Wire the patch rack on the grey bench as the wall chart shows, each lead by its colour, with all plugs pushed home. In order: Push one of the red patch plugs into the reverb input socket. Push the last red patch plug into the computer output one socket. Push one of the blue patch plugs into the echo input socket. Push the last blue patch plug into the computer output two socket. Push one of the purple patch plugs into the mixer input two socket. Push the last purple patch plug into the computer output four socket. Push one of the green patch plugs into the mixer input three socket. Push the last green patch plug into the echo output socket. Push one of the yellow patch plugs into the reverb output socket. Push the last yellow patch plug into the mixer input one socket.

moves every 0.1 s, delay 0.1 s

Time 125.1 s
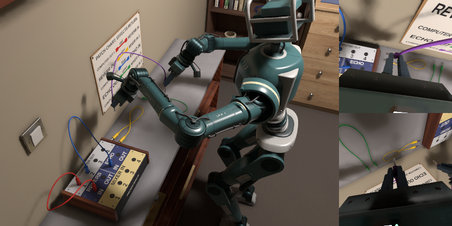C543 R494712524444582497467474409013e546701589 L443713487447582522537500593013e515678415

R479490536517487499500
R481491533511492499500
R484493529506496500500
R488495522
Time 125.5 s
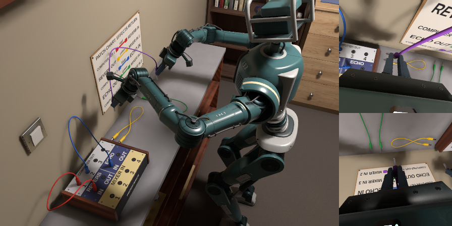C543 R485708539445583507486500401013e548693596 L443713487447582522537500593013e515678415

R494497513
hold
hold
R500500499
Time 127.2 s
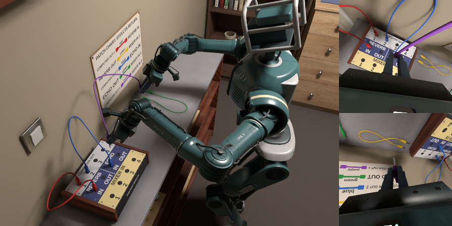C543 R469707497444583494513501401013e520692566 L446713431443582507512500599013e535678381

B506527566
B506523557
B505518546
B503513534
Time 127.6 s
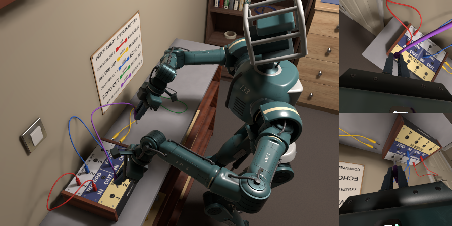C543 R467707459447583483533502405013e504692537 L458713390443582496493500600013e555678358

B502507519
hold
hold
hold
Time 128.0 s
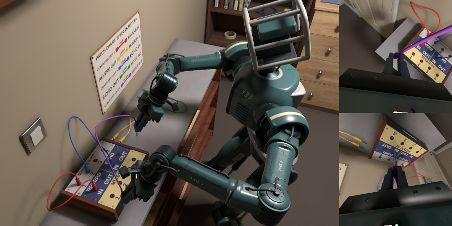C543 R469707447448583479539502408013e500692527 L464713377443582492486500599013e563678352

hold
hold
hold
hold
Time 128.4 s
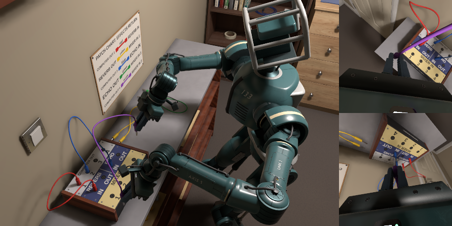C543 R469707448448583479539501408013e500692528 L464713378443582492486500599013e563678352

R486503506 L486501506
R471506512 L471501512
R458510518 L460502518
R453511520499499500500 L457502519
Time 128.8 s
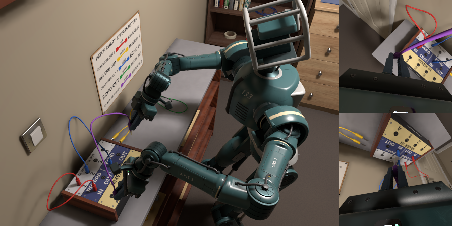C543 R461708451448583479539501408013e500693530 L456714381443582492486500599013e557677355

R451514520 L460502517
R451519517499500500500 L464501515e469496526
R456528511 L471501512
R463535504 L478500509
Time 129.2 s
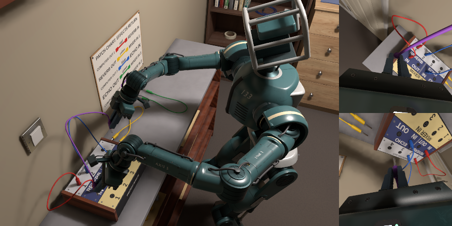C543 R440716459449583478539500408013e499696534 L439715388444582492486500599013e542676366

R474537498 L488500505
R484535495
R493529495 L500500500
R498524497e501508499
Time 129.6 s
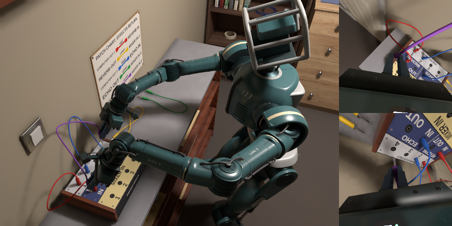C543 R430731458449583478539500408013e500702530 L435715390443582492486500599013e537676371

R500515499
hold
hold
hold
hold
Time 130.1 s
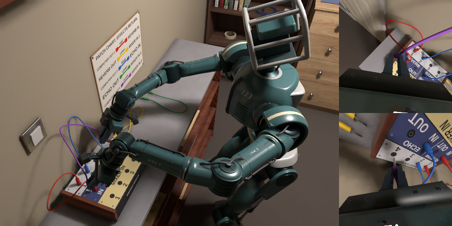C543 R429736458448583478539500408013e501704530 L435715390443582492486500599013e537676371

hold
hold
hold
L500500501
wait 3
R500504499
R501507499
